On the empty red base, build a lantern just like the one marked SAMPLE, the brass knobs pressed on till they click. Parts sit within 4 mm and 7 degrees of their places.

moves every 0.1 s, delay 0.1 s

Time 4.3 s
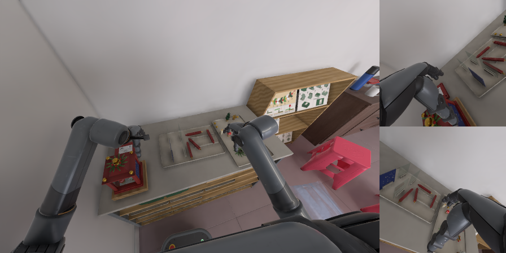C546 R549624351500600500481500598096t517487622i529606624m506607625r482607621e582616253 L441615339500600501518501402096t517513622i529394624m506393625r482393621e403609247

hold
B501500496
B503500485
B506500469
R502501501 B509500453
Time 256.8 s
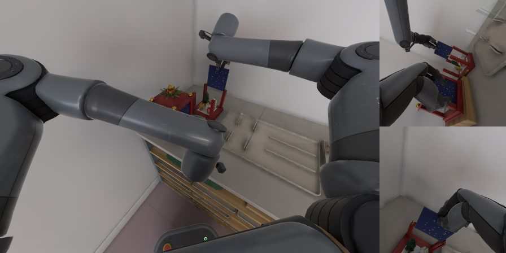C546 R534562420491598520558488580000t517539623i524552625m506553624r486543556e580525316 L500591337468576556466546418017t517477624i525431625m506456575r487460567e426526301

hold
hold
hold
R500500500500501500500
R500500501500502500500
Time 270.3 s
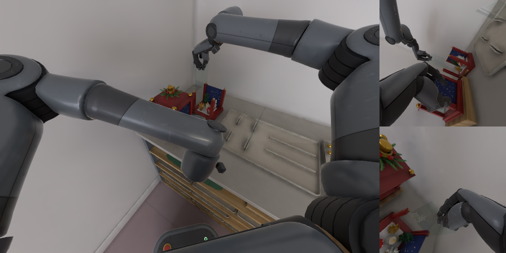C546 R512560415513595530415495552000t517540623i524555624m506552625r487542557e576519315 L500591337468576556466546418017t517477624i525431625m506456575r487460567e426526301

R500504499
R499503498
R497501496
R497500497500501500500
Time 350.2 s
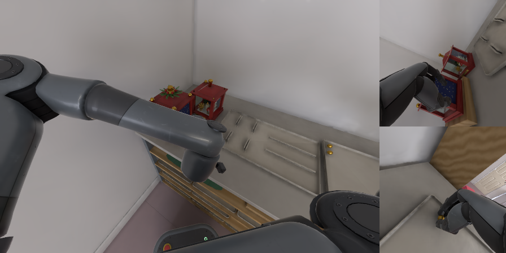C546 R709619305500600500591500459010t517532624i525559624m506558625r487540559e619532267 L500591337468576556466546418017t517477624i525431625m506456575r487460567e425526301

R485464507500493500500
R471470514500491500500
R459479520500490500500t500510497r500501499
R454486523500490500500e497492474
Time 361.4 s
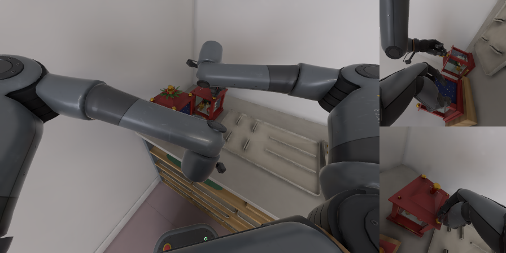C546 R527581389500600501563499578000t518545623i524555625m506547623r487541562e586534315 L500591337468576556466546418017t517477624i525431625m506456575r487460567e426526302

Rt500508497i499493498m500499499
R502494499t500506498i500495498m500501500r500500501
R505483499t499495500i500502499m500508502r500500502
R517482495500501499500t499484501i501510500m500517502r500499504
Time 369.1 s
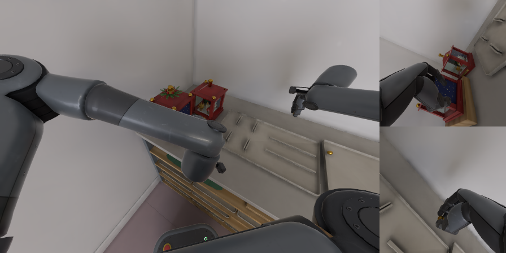C546 R617591368513599494542500591010t517532624i524558625m506559625r487542559e617523259 L500591337468576556466546418017t517477624i525431625m506456575r487460567e426526301

R455484524500491500500
R455484525500491500500
R455484525500491500500
R455485525500491501500
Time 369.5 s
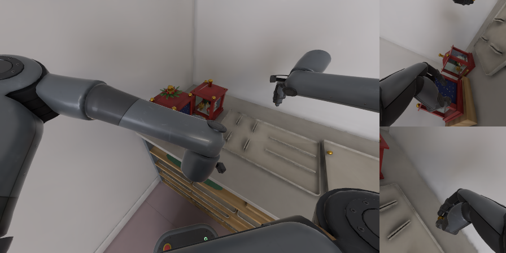C546 R598583379514599495530500596010t517532624i524558625m506559625r487542559e616526270 L500591337468576556466546418017t517477624i525431625m506456575r487460567e426526302

R455487525500491500500e489503532
R455488526500491500500
R455488527501491500500
R455491527501491500500
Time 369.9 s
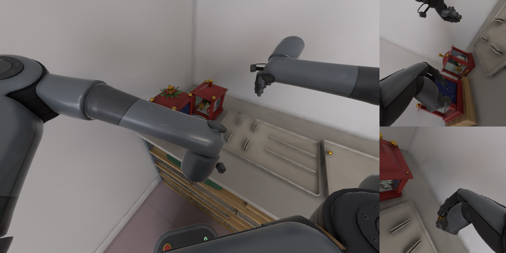C546 R578578391514599497516501599010t517532624i524558625m506559625r487542559e612528285 L500591337468576556466546418017t517477624i525431625m506456575r487460567e426526302

R455492528500491500500
R455494528500491501500
R455495529501491500500
R457498528501491500500t500507498m500495497
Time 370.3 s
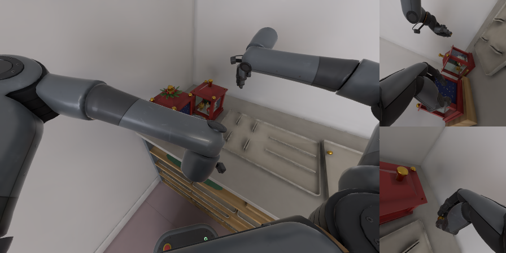C546 R558575403514599499503501600010t517532624i524558625m506559625r487542559e602531300 L500591337468576556466546418017t517477624i525431625m506456575r487460567e426526301

R461503525501491500500t500508498m500494497e471503527
R475511516501493500500t500509498r500500499
R490516506501496500500
R499513501r500500498
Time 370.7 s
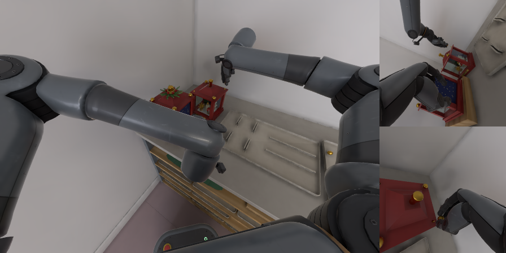C546 R544577412515599501491501600009t517533624i524558625m506559625r487542558e591533311 L500591337468576556466546418017t517477624i525431625m506456575r487460567e426526301

R501505500500499501500
hold
hold
hold
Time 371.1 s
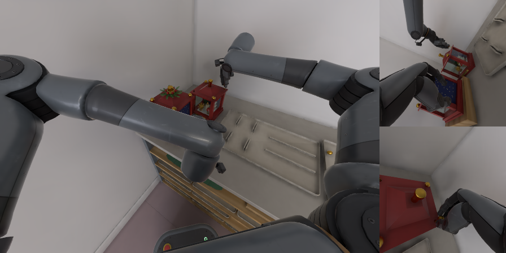C546 R544580412514599501490500599009t517533624i524558625m506559625r486542557e591534311 L500591337468576556466546418017t517477624i525431625m506456575r487460567e426526302

hold
R499501498
R498503497501500500500
R499504498
R500505499
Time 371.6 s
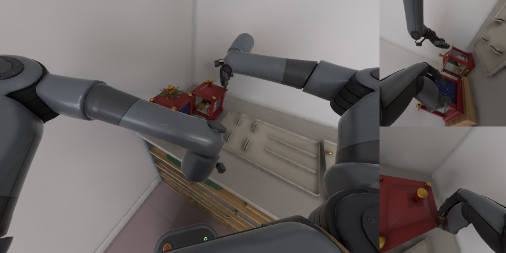C546 R544580412514599502490500599009t517533624i524558625m506559625r486542557e592534311 L500591337468576556466546418017t517477624i525431625m506456575r487460567e426526302

R500506500
R500506500
hold
R500501500
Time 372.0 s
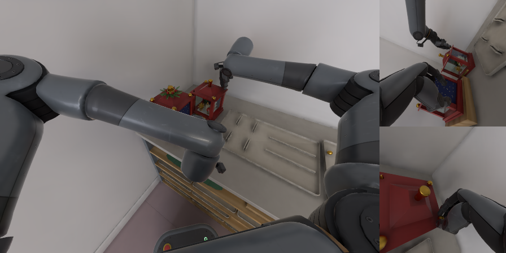C546 R544583412514599502490499599009t517533624i524558625m506559625r486542557e592535311 L500591337468576556466546418017t517477624i525431625m506456575r487460567e426526302

hold
hold
hold
R500500500t501519494i499493498m500489495r500500501
R500501499t501519493i499492497
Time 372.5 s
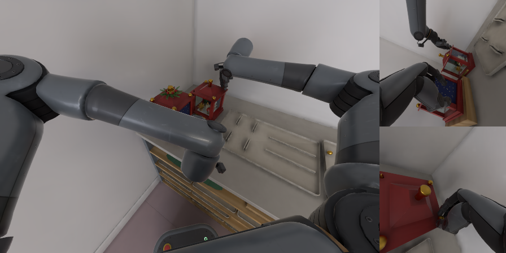C546 R544583412514599502490499599009t517533624i524558625m506559625r486542557e592535311 L500591337468576556466546418017t517477624i525431625m506456575r487460567e426526302

Rt500506498i500497499m500496498
R500501500t500498500i500501500m500501500r500500499
Rt500497500i500503500m500502500r500500499
Rt500497500i500503500m500502500
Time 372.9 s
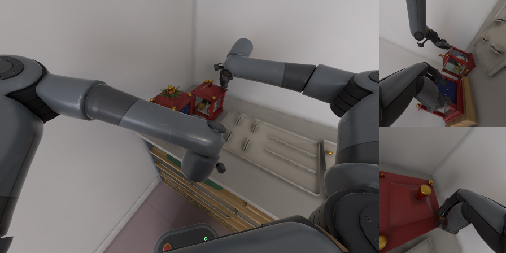C546 R544583412514599502490499599009t517533624i524558625m506559625r487542557e592536311 L500591337468576556466546418017t517477624i525431625m506456575r487460567e426526302

Rt500497500i500503500m500503500
Rt500494500i501507500m500506500r500499502
Ri501507500m500506500r500499505
Rt500497500r500498506
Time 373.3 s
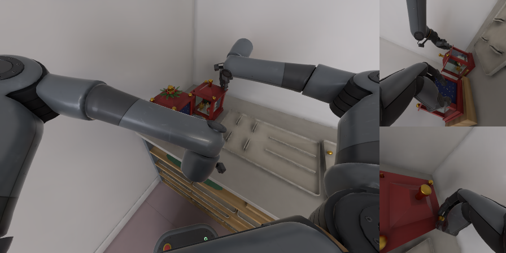C546 R544584412514599502490500599017t517529624i525562625m506563625r487542557e592536311 L500591337468576556466546418017t517477624i525431625m506456575r487460567e426526302

Rr500499506
Rt500501500r500499505
Rr500500504
hold
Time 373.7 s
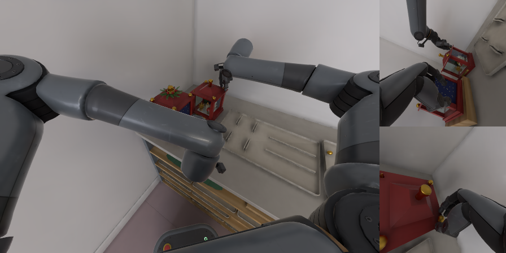C546 R544584412514599502490499599025t517526624i525567625m506567625r487540564e592536311 L500591337468576556466546418017t517477624i525431625m506456575r487460567e426526302

hold
hold
R500496500
R500492500t500503500i500497500m500497500
R499490500t500506500i500495500m500495500
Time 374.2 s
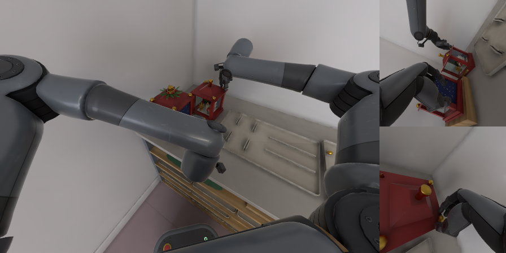C546 R544583412514599502490500599024t517526624i525567625m506567625r487540566e592535311 L500591337468576556466546418017t517477624i525431625m506456575r487460567e426526302

R499492499i500495500m500495500
R499496499t500505500i499495500m500495500
Rt500505500i499495500m500495500
Rt500505500i499494500m500495500
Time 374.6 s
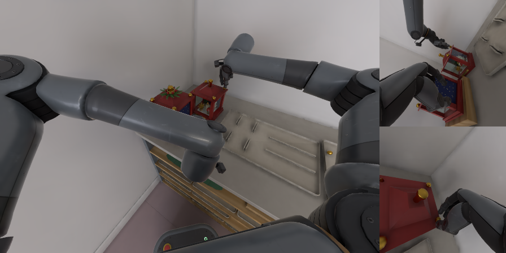C546 R543580411514599502490499600014t517532624i525562625m506562625r487540566e592534311 L500591337468576556466546418017t517477624i525431625m506456575r487460567e426526302

Rt500505500i499494500m500495500
Rt500505500i499494500m500495500
R500499500t500505500i499494500m500495500
R500500500t500502500i500498500m500499500
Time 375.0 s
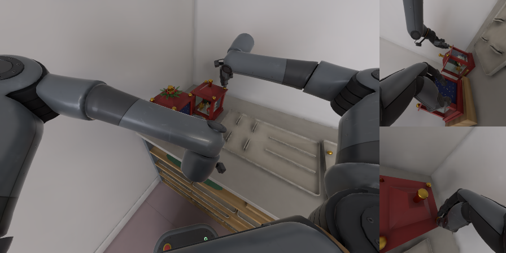C546 R543580411514599502490499599001t517538624i524555625m506556625r487540566e592534311 L500591337468576556466546418017t517477624i525431625m506456575r487460567e426526302

R500505500t501511496i499493497m500494497r500500499
R500510500t503526488i499486493m500487493r500500497
R500512499t506538478i498479489m500481489
R500515499t506537478i498479489r500500497
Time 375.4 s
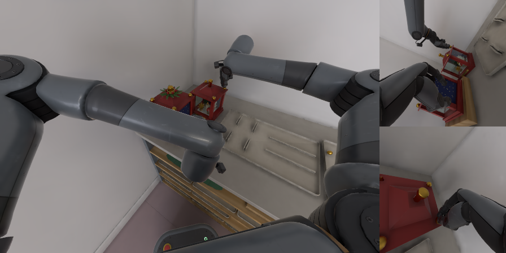C546 R543581412514599502490499599000t517543623i524552624m506551623r487540565e592535311 L500591337468576556466546418017t517477624i525431625m506456575r487460567e426526302

R500520499t506532482i498481491m500488493r500500497
R501523500t505527486i499483493m500491495
R502522501t504522490i499486494m500495498r500500497
Rr500501498
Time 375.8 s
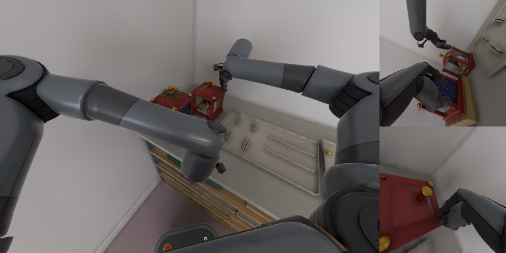C546 R543583412514599504490497599000t517545622i524552625m506545620r487540562e592536312 L500591337468576557466546418017t517477624i525431625m506456575r487460567e426527303

Rt503519491i499487494m500498500
Rt502515494i499490496m500501501
Rt501509496i499492497m500503502r500500501
Rt501504499i500495499m500505504r500500502
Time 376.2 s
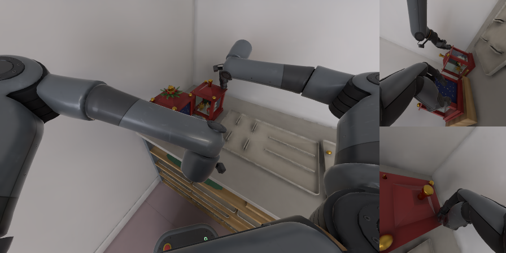C546 R543583412514599504490497599000t517544622i524552625m506544619r487541560e592537312 L500591337468576557466546418017t517477624i525431625m506456575r487460567e426527303

Rm500505504
R502513502r500500502
R502507502r500500502
R501502502
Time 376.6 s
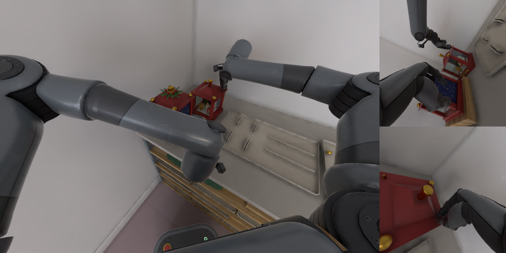C546 R543583412514599503490498599000t518542623i524552625m506544619r487541562e592536312 L500591337468576557466546418017t517477624i525431625m506456575r487460567e426526303

R501498501t500506498
R501494501e499494500
R501490501t500506498i500496498m500502502
R500492500t500507498m500501501
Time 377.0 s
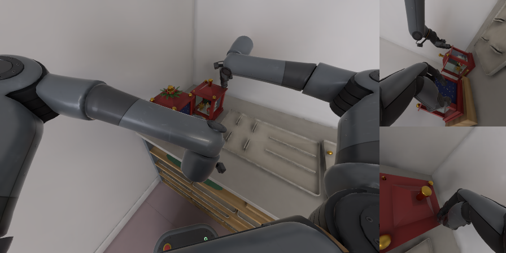C546 R543581411514599502490499599000t518543623i524552625m506547622r487541563e592535311 L500591337468576556466546418017t517477624i525431625m506456575r487460567e426526301

Rt500508497i499494497
Rt500509497i499492497
Rm500499500
Rt501510496m500499499r500500499
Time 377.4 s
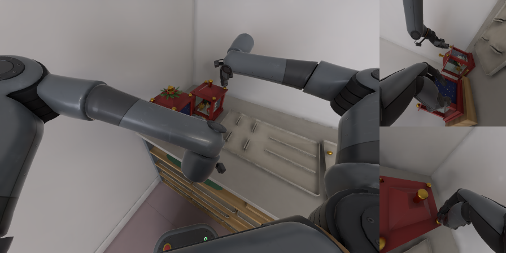C546 R543580411514599502490499599000t517544623i524554625m506547622r487541563e592534311 L500591337468576556466546418017t517477624i525431625m506456575r487460567e426526302

Rt500502499i500495498m500502501r500500497
Rt499499500i500497499m500504502
Rt499500499r500500499
hold
R500505500
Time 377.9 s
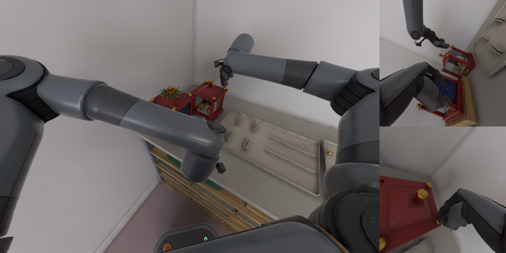C546 R543580411514599502490499599000t517543623i524554626m506548622r487541560e592534311 L500591337468576556466546418017t517477624i525431625m506456575r487460567e426526302

R500509500
R500512500
R500514501t500508497i499493497m500500501
R501518502t500505498i499494498m500502501r500500501
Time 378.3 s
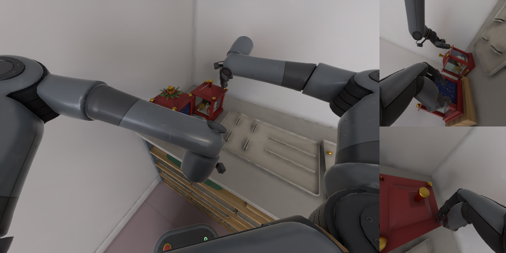C546 R543582412514599503490499599000t517543622i524554625m506547622r487541561e592535311 L500591337468576556466546418017t517477624i525431625m506456575r487460567e426527302

R501522503t500504499m500503502r500500502
R502526503
R502531504t500505499
R503536504m500503502
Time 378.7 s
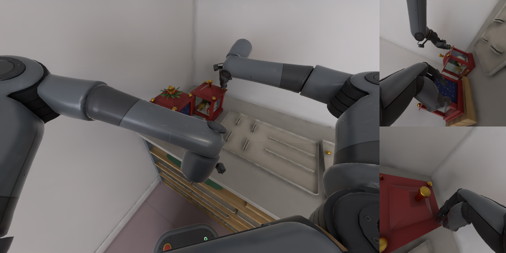C546 R543583414514599504490497599000t517543622i524553625m506546621r487541563e592537313 L500591337468576557466547418017t517477624i525431625m506456575r487460567e426527303

R503540504
R501506507499500500500
R502507508
hold
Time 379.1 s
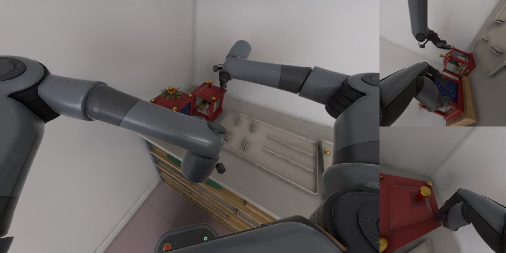C545 R543582414514599505490497599000t517543622i524553625m506547621r487541563e591537314 L500591338468576557466547419017t517477624i525431625m506456575r487460567e426527304

Rr500499501
hold
R499509502
R500508502
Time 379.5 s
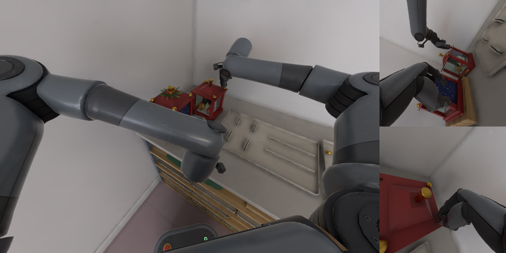C546 R543582414514599505490496599000t517542623i524552625m506547621r487541564e591537313 L500591337468576557466546418017t517477624i525431625m506456575r487460567e426527303

R500507501
R500506500m500502502
R500505500t501505498
R500504501m500503502
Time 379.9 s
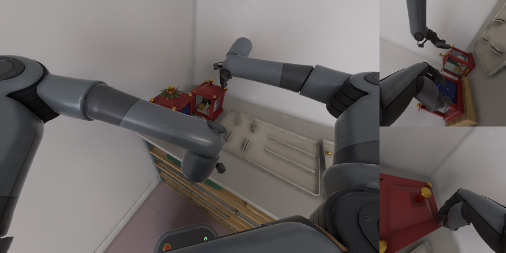C546 R543582414514599505490496599000t517542623i524552625m506547621r487540564e591537312 L500591337468576556466546418017t517477624i525431625m506456575r487460567e426527302

R501503500 L501501501
R501502500t501505498
hold
R501502500
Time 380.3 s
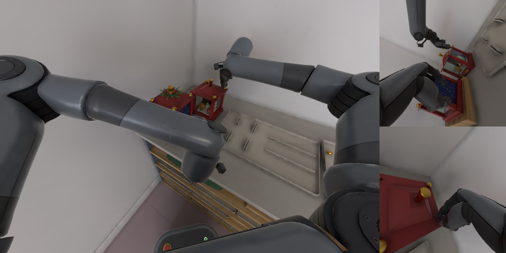C546 R544582413514599505490497599000t517542623i524552625m506547622r487540564e592536311 L500591337468576556466546418017t517477624i525431625m506456575r487460567e426527302

R501502497498500500500m500502502
R501501495497500500500t500506499
R501498496m500501501
R500495499t500508499
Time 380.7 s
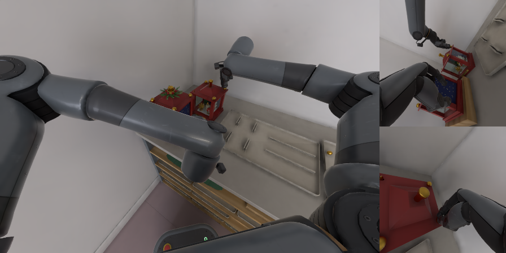C546 R544582412514599502490499599000t518542623i524553625m506548623r487540564e592536311 L500591337468576556466546418017t517477624i525431625m506456575r487460567e426527302

R500495500t500508498i499494498r500500499
hold
Rt500505498i500494498
hold
Rt500506498m500499500
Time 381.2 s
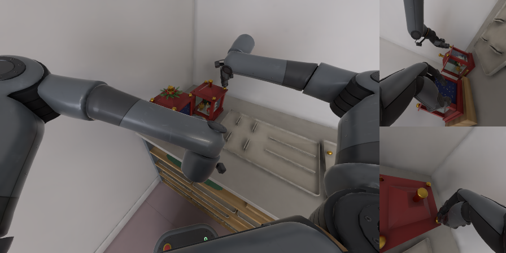C546 R544580411514599502490499599000t517544623i524554626m506549623r487540563e592536311 L500591337468576556466546418017t517477624i525431625m506456575r487460567e426527302

R499500500t501508497i499492497m500498500 L499500500
Rt500506498i499494498m500499500r500501498
Rt500500499i500497499m500502502
Rm500503501r500500499
Rt499500499r500500502
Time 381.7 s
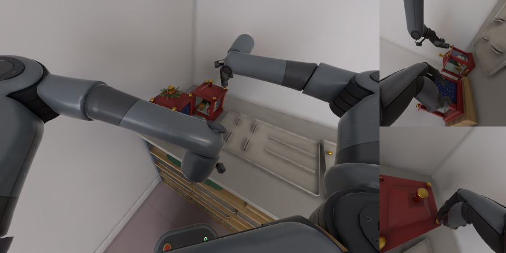C546 R544580411514599502490499599000t517543623i524554626m506548624r487541561e592536311 L500591337468576556466546418017t517477624i525431625m506456575r487460567e426526302

Rt499502499m500502500r500500502
R498497501r500500501
R495490503r500500499
R489488508m500501501
R479493516
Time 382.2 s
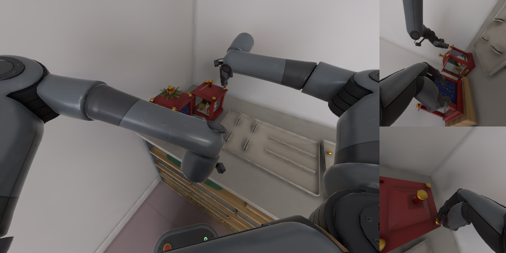C546 R543579412514599502490499599000t517542623i524553625m506549623r487541563e591535311 L500591337468576556466546418017t517477624i525431625m506456575r487460567e426526302

R470498522r500500499e467501520
R465499526500500500500e459501521
R464500527e454504520
R466502525e452505517
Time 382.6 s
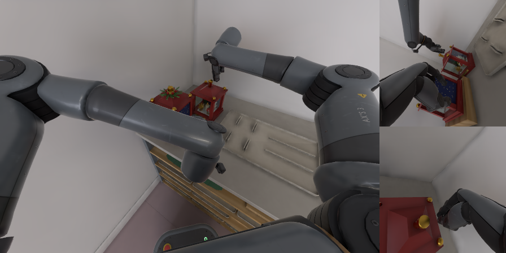C546 R531577421514599501490500599000t517542623i524553625m506550623r487541561e577536319 L500591337468576556466546418017t517477624i525431625m506456575r487460567e426527302

R473505520
R485509511
R495510505 L501500500
R501506501
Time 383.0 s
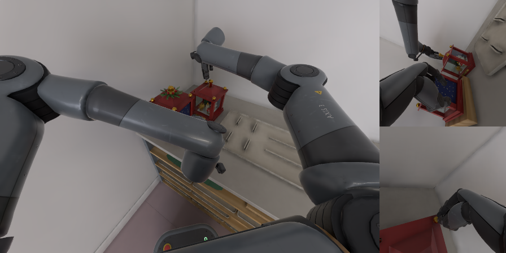C546 R520579429514599501490500599000t517542623i524553625m506550623r487541561e561538324 L500591337468576556466546418017t517477624i525431625m506456575r487460567e426527302

R501502500
hold
hold
R499500500
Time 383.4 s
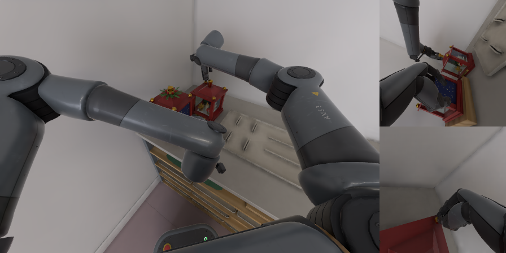C546 R520580429514599502490499599000t517542623i524553625m506550623r487541561e560539325 L500591337468576556466546418017t517477624i525431625m506456575r487460567e426527302

hold
hold
R500504500i500498499
R499510500
R500513500
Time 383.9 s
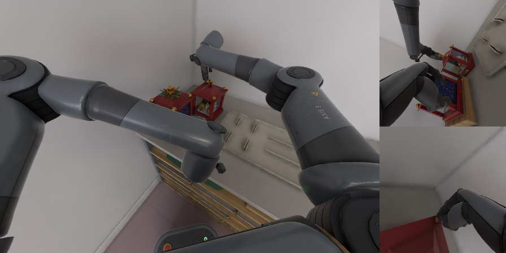C546 R520581430514599502490499599000t517542623i524553625m506550623r487541561e560539325 L500591337468576556466546418017t517477624i525431625m506456575r487460567e426527302

R500516501t500505498i500495498m500500501r500500501 L500500500
R500521502i499494498
R500525503m500500501r500500502
R500529504t500505499
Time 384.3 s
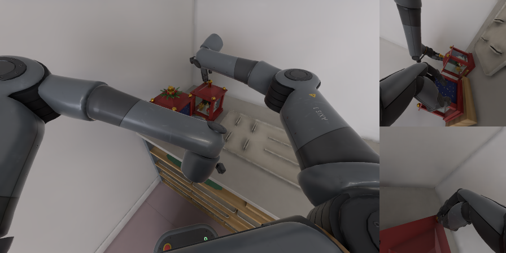C546 R520582431514599504490498599000t517543622i524553625m506548622r487541562e560541326 L500591337468576557466546418017t517477624i525431625m506456575r487460567e426527303

R500534504i500495498
R501539505t500506499i499494498
R502544505
R500507507499500500500
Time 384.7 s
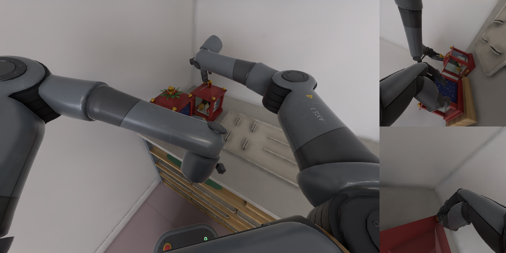C545 R519582433514599505490496599000t517543622i524553625m506548622r487541563e559542328 L500591338468576557466547419017t517477624i525431625m506456575r487460567e426527305

hold
R500509508i500495498
Ri499494498 L500499500
hold
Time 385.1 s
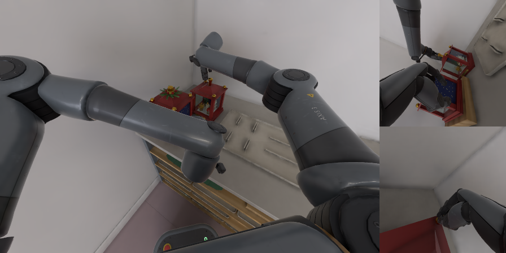C546 R519581432514599505490497599000t517542623i524552625m506548623r487541563e559541325 L500591337468576556466546418017t517477624i525431625m506456575r487460567e426527302

R501509503
R502508503t501507498
R502507501
R501506501t501506498i500495498
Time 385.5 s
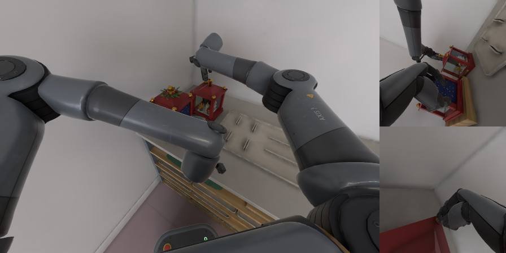C546 R519581432514599505490497599000t517542623i524552625m506548623r487541563e559541326 L500591337468576556466546418017t517477624i525431625m506456575r487460567e426527302

R501505501
R500504501t500506498m500501500
R500503501
R500502500i500496499
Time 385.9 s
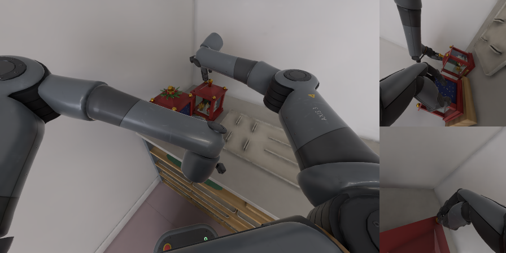C546 R519581431514599505490497599000t517542623i524552625m506548623r487541563e560541325 L500591337468576556466546418017t517477624i525431625m506456575r487460567e426527302

Ri500495499
R500502498499500500500
R500502496497500500500
R500499497
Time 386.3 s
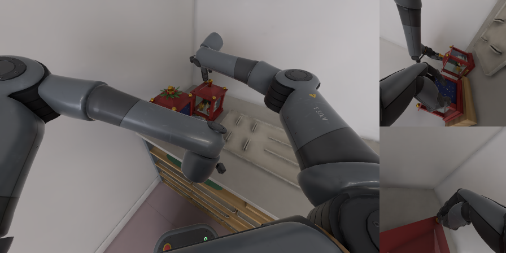C546 R519581431514599504490497599000t517542623i524552626m506549623r487541563e560541325 L500591337468576556466546418017t517477624i525431625m506456575r487460567e426527302

R500496499i500496498m500499500r500500501
R500496499t501507498i500495498
R500497499
Rt501505499i500498499m500500501
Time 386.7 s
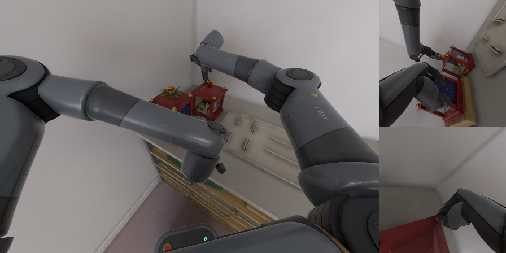C546 R520581429514599502490500599000t517542623i524551625m506549623r487541564e560540325 L500591337468576556466546418017t517477624i525431625m506456575r487460567e426527302

Rt501505499
Rt501504499m500501500
Rt500501500i500500499m500502501r500499501
R500500500r500499502
Ri500501500m500502501
Rt500502499
Rr500500501
